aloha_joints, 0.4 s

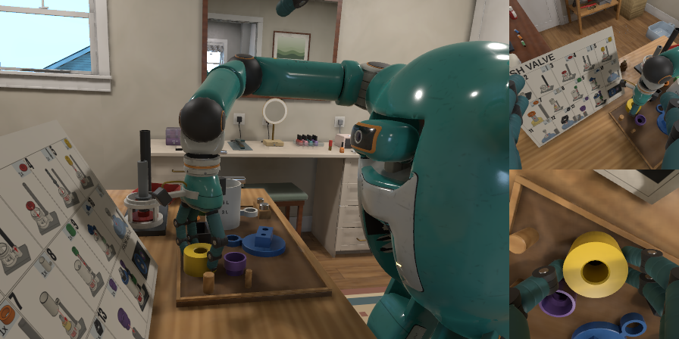R joints 102 31 -90 86 95 -74 134, 468 7 40, 0 0 -100, 51 -86 0, 51, tips 0 -34 146, 12 33 147, -12 34 147. L joints 56 95 5 126 -78 69 -66, 425 231 425, 70 -45 -56, -57 -82 -4, 126, tips 0 75 145, 12 -74 147, -12 -74 147. Torso joints 468. Base. Camera 495 589 333, -19 -95 -23, -98 18 5
[0.972, 1.660, 0.080, 2.202, -1.359, 1.206, -1.158, 1.00, 0.000, 0.075, 0.145, 0.012, -0.074, 0.147, -0.012, -0.074, 0.147, 1.781, 0.540, -1.568, 1.495, 1.656, -1.294, 2.347, 0.40, 0.000, -0.034, 0.146, 0.012, 0.033, 0.147, -0.012, 0.034, 0.147, 0.468, 0.000, 0.000, 0.000]

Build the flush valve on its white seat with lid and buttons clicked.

[0.973, 1.660, 0.080, 2.202, -1.359, 1.206, -1.158, 1.00, 0.000, 0.075, 0.145, 0.012, -0.074, 0.147, -0.012, -0.074, 0.147, 1.781, 0.541, -1.568, 1.495, 1.656, -1.294, 2.347, 0.26, 0.000, -0.017, 0.141, 0.012, 0.020, 0.144, -0.012, 0.022, 0.144, 0.468, 0.000, 0.000, 0.000]
